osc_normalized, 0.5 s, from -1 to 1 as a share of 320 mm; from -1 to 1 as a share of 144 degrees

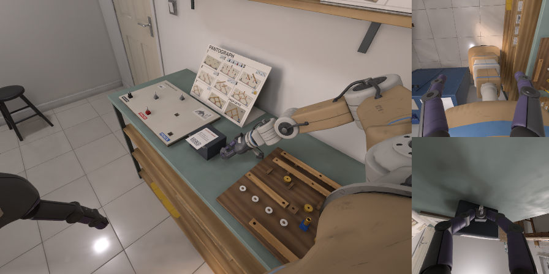R 464 -482 44, 62 17 -76, -35 93 -8, 17, tips 0 -16 146, 0 17 146. L 282 48 351, -1 0 -100, 0 -100 0, 126, tips 0 75 146, 0 -74 147. Base. Head -40 42. Camera 80 -57 638, 57 -48 -67, -64 -77 0

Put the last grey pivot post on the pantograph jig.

[-0.051, 0.002, 0.038, -0.251, 0.069, 0.136, 0.97, 0.000, 0.000, 0.000, 0.000, 0.000, 0.000, 0.000, 0.000, 0.000, 0.000, 0.000, 0.000, -1.00, 0.000, 0.000, 0.000, 0.000, 0.000, 0.000, 0.000, 0.000, 0.000, 0.000, 0.000]
